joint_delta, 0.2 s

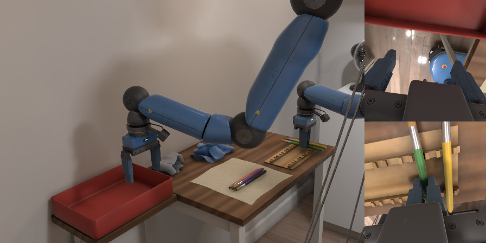R joints 19 -6 99 0 -93 -22, 382 -323 34, 0 -1 -100, 5 -100 1, 11. L joints 25 19 90 0 -109 -25, 504 409 156, 0 0 -100, 0 -100 0, 94. Torso joints 738. Base. Camera -393 1121 702, 67 -66 -33, -71 -70 -5

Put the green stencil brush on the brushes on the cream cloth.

R501497534500468499497 B500500500
